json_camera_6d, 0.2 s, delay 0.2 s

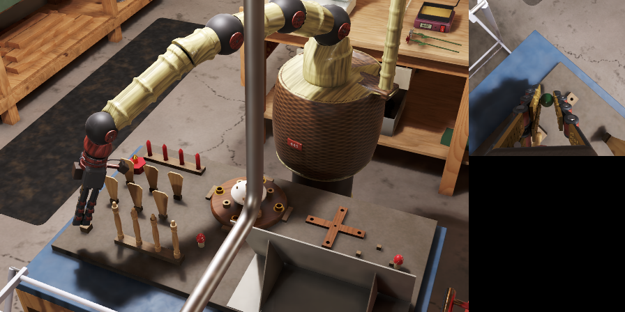R -414 160 1605, -31 82 47, -36 -56 74, 22. Base. Camera 1245, -3 -78 -62
{"arm": {"position": [-0.414, 0.160, 1.605], "rotation": [-0.879, -0.057, -0.474, -0.363, -0.564, 0.742], "gripper": 0.022}, "base": [0.000, 0.000, 0.000]}

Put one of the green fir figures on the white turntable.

{"arm": {"position": [-0.364, 0.089, 1.617], "rotation": [-0.943, -0.237, -0.234, -0.039, -0.618, 0.785], "gripper": 0.000}, "base": [0.000, 0.000, 0.000]}
